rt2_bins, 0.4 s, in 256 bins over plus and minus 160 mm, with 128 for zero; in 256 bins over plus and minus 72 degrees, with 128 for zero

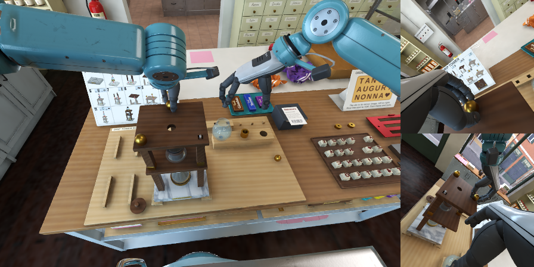R 466 -160 1121, 0 0 -100, 26 97 0, 90, tips 15 -7 124, 23 96 127, 7 100 125. L 502 36 1107, 2 1 -100, -96 -28 -2, 23, tips 16 -27 124, 24 -65 125, 6 -66 125. Base. Camera 119 -8 1438, 63 -6 -78, -10 -100 0

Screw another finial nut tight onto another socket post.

0 128 128 128 128 128 128 15 128 128 128 128 128 128 128 128 128 127 129 127 128 129 61 241 129 121 127 127 130 127 128 131 126 128 128 128
